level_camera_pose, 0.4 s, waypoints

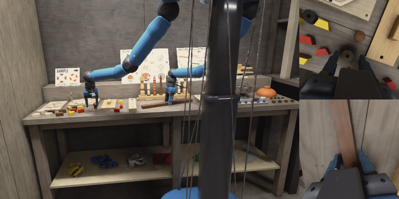R 131 459 1514, -16 98 -6, -36 0 93, 53. L -422 429 1406, -9 95 30, 96 0 27, 57. Base. Camera 478, -1 27 96, 100 3 0
R533615629484598494464500593053 L394607602491595530596500527057 B500500500

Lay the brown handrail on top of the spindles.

R533615629483598494464500593000
